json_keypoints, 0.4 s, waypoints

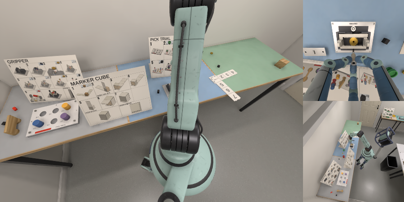R 127 -467 118, 0 0 -100, 97 25 0, 10, tips 0 -12 146, 12 6 147, -12 7 146. Base. Head -63 57. Camera 4 148 708, 25 -48 -84, -89 -46 0
{"arm": {"points": [127.2, -467.2, 238.1, 112.6, -470.5, 118.1, 142.0, -462.8, 118.2], "thumb": [0.0, -12.5, 146.2], "index": [11.6, 6.5, 146.6], "middle": [-12.2, 6.6, 146.4]}, "base": [0.0, 0.0, 0.000], "head": [-1.098, 1.000]}

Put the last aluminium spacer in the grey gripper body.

{"arm": {"points": [127.0, -467.2, 229.7, 117.5, -469.2, 109.7, 136.8, -464.1, 109.8], "thumb": [0.0, -6.8, 143.7], "index": [3.8, 2.0, 142.7], "middle": [-4.7, 2.9, 142.7]}, "base": [-0.7, -0.1, 0.000], "head": [-1.096, 1.000]}
